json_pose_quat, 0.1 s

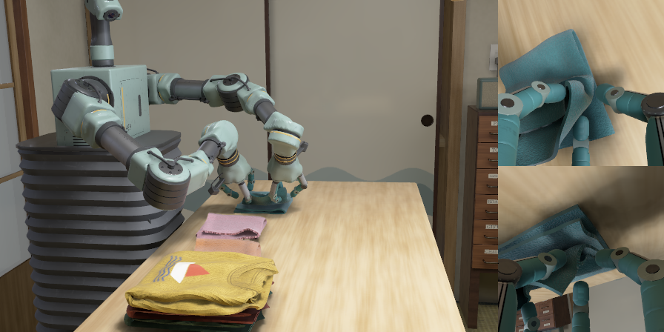R 416 21 870, 13 60 -79, -52 72 46, 34, tips 0 -25 147, 22 13 147, -22 13 147. L 530 27 874, -11 61 -79, 99 5 -10, 35, tips 0 25 146, 22 -13 146, -22 -13 146. Base. Camera 749 -1613 1290, -19 96 -20, 98 18 -3
{"right": {"position": [0.416, 0.021, 0.870], "rotation": [0.147, -0.237, 0.915, 0.292], "gripper": 0.034, "thumb": [0.000, -0.025, 0.147], "index": [0.022, 0.013, 0.147], "middle": [-0.022, 0.013, 0.147]}, "left": {"position": [0.530, 0.027, 0.874], "rotation": [0.267, -0.663, -0.674, -0.187], "gripper": 0.035, "thumb": [0.000, 0.025, 0.146], "index": [0.022, -0.013, 0.146], "middle": [-0.022, -0.013, 0.146]}, "base": [0.000, 0.000, 0.000]}

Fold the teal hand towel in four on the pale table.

{"right": {"position": [0.415, 0.017, 0.871], "rotation": [0.145, -0.238, 0.917, 0.285], "gripper": 0.035, "index": [0.023, 0.013, 0.147]}, "left": {"position": [0.530, 0.023, 0.874], "rotation": [0.261, -0.667, -0.676, -0.176], "middle": [-0.022, -0.012, 0.146]}}
